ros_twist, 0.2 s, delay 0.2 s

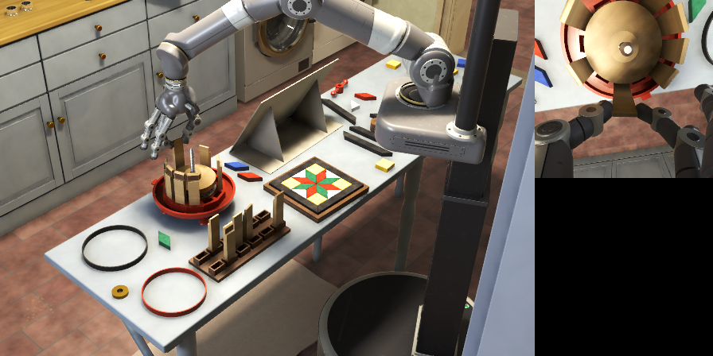R 732 129 973, 3 4 -100, 61 79 5, 25, tips 0 -25 176, 30 95 176, 0 23 178, -30 94 176. Base. Camera -12 1821 2147, 22 -78 -58, -96 -27 1

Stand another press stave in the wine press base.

twist: {linear: {x: -0.001, y: 0.001, z: -0.069}, angular: {x: 0.02, y: 0.01, z: 0.02}}
gripper: {position: 0.011}
thumb: {thumb_x: 0.000, thumb_y: 0.000, thumb_z: 0.000}
index: {index_x: 0.000, index_y: 0.000, index_z: 0.000}
middle: {middle_x: 0.000, middle_y: 0.000, middle_z: 0.000}
ring: {ring_x: 0.000, ring_y: 0.000, ring_z: 0.000}
cmd_vel: {linear: {x: 0.000, y: 0.000}, angular: {z: 0.00}}
